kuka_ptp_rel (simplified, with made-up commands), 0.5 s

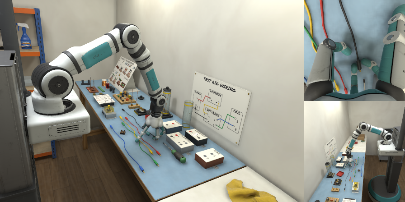R joints -12 57 94 9 30 65, 582 137 -1, -4 7 -100, 49 -87 -8, 36, tips 0 -25 133, 111 -36 131, 16 22 131, -16 21 131, -111 -36 131. Torso joints 784. Base. Camera 2 -814 665, 47 80 -36, 87 -48 7

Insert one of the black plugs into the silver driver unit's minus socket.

GRIP(24.8)
SET_thumb({thumb_x 0.0, thumb_y 6.6, thumb_z 0.0})
SET_middle({middle_x -2.9, middle_y -4.4, middle_z 0.3})
SET_ring({ring_x 2.4, ring_y -4.9, ring_z 0.3})
